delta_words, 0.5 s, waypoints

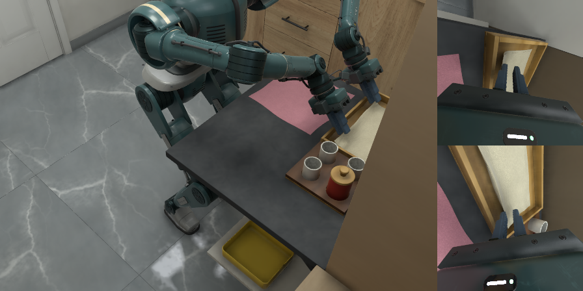R 366 955 931, 49 74 -46, 55 -67 -50, 14. L 490 955 1068, 49 75 -46, 55 -67 -51, 13. Base. Camera 1001, 0 74 67, 100 0 0

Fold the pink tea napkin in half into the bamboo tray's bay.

R left 60 up 29 away 52 tipaway 12 cw 1 tipleft 12 L left 59 up 29 away 52 tipaway 12 tipleft 12 B500500500
